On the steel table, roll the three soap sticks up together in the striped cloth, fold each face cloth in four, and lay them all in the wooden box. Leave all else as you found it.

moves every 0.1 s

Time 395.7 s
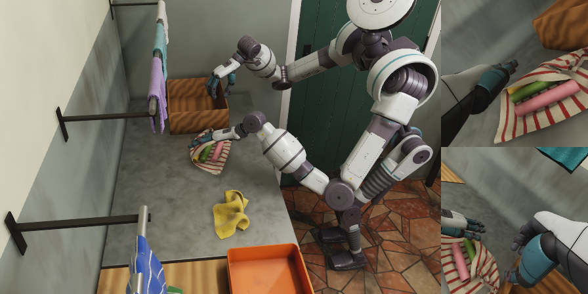C537 R501714637482598491412479458038t521529653i529588655m506588655e585738725 L499759586482598501597518487035t574372592i538323620m507311626e618762522

L491487477500504491500i500500499
L494490483500503494500
L497496492
hold
L500500500500500500500
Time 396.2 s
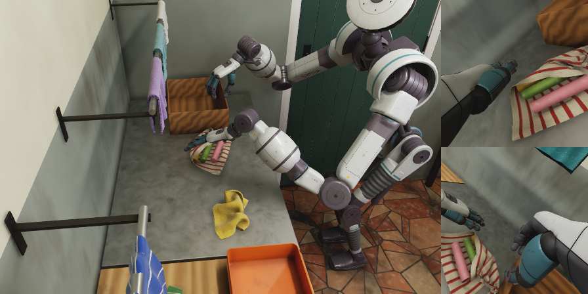C537 R501714637482598491412479458038t521529653i529588655m506588655e585738725 L496755578491600501598509482035t573372592i538323619m507311626e612757517

hold
L500500500t501500500i500501501
Lt516513508i498508509m500504504
Lt527546529i496519519m499520516
Lt510581550i494538529m499536523
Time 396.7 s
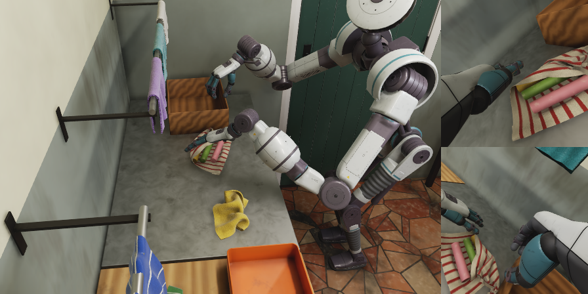C537 R501714637482598491412479458038t521529653i529588655m506588655e585738725 L496755578491600501598509482043t589388603i536332629m506318633e612757517

Lt465604552i494537524m499546520
Lt426595531m500531511
Lt442558511i499512505m500520505
Lt466528498m500510502
Lt489511497
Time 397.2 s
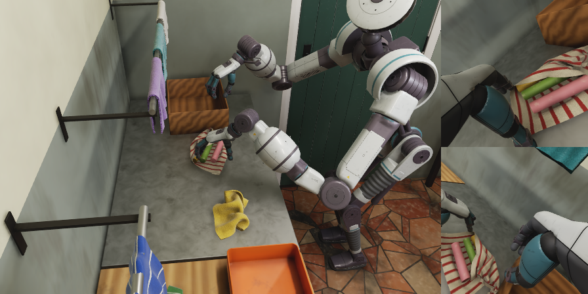C537 R501714637482598491412479458038t521529653i529588655m506588655e585738725 L496755578491600501598509482119t528508654i530370653m506367654e612757517

R500501500500501500500t500502500i500498500m500497500 Lt493500499i500503501m500505500
R501503499500503500500t500501500i500499500m500499500 L499500499500500499500t497493500i500506501m500506500
R502507498500505499500t500508499i500495499m500497499 Lt498490501i500508501m500509500
R503510497500507498500t500502500i500498500m500498500 L499500498500501498500t499490500i500509500m500510500
R503512496501509498500t500503500i500498500m500498500 L499501497t500490500i500509500m500511500
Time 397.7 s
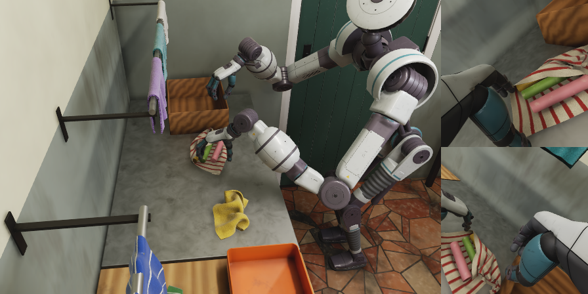C537 R502717636482598492409481464030t522534653i529584654m506585654e586740723 L496756578493600501598507482101t521501653i530380655m506379655e611756517

R504513495501510498500t501510498i500494499m500496499 L498500496499501498500t500489500i500510500m500510500
R504514495501511498500t500499500i500499500m500499500 L498501497499501498500t500489500i500510500m500510500
R504516496501511497500 L498501497500501498500t500489500i500511500m500511500
R505517496501512497500 L498502497500501497500t500489500i500510500m500511500
R505518495501512497500 L498501496t500490500i500510500m500511500
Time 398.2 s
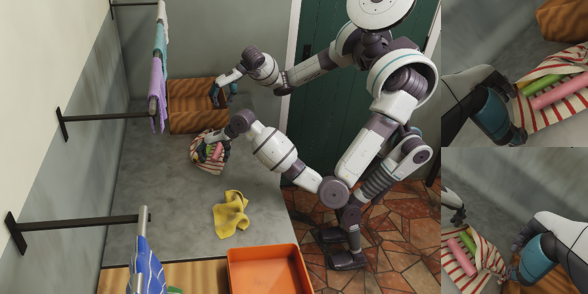C537 R504725634486599496403485483029t521533653i529583654m506583654e586744718 L495756576497600501598503480067t522484653i530397655m506397655e609754516

R504518495501511497500 L498501497500501498500t500491500i500510500m500511500
R503519496501510497500 L499501497t500492500i500511500m500511500
R503518497501510498500 L498501498500500499500t500492500i500511500m500511500
R502518497501509498500 L499501498499500499500t500491500i500506500m500505500
R502517497500507498500 L499501499t500498500i500505500m500505500
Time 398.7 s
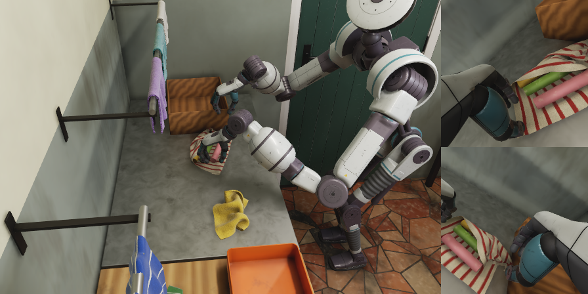C537 R506734632490600500400490501030t521533653i529583654m506583654e588749712 L494757575500600500598500479038t521471653i530413655m506413655e608753516

R501517499500506498500 L500502500t500497500i500504500m500504500
R501517499500505497500 L500503500t500498499i500504499m500502499
R501517499500505497500 L500502500t500500499i500501500m500501500
R501518498500505498500 L500502500t500499500i500501500
R501519499500505498500 L500503500t500493499i500505499m500503500
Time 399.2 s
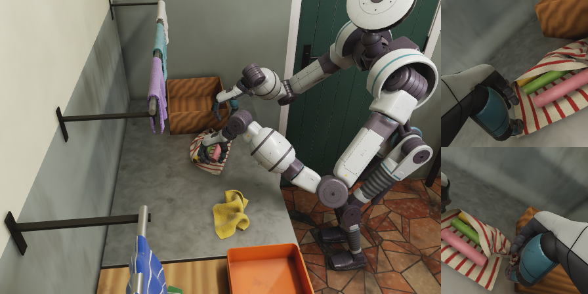C537 R507744631495600500401495512030t521533653i529583654m506583654e590752708 L494758575500600500598500479032t522469653i530417655m506416654e608754516

R500518499500504498500 L500504500t501486497i500510497m500505498
R500518499500504498500 L500504500t500501500i500499500m500499500
R500518500500504498500e504504499 L500504500m500498501
R501517500500504498500 L500503500i500494502
R501516500500503498500 L500503500t500503501
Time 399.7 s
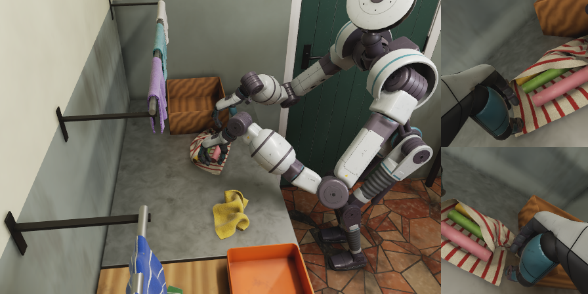C537 R507753631499600500402499519030t521533653i529583654m506583654e593755707 L494760575500600500598500479029t521466653i530418654m506417655e609754516

R501515499500502499500 L500503500
R500513499 L501503500
R500511499500501500500 L501503500
R500510500 L500503500
R500509500 L500504500
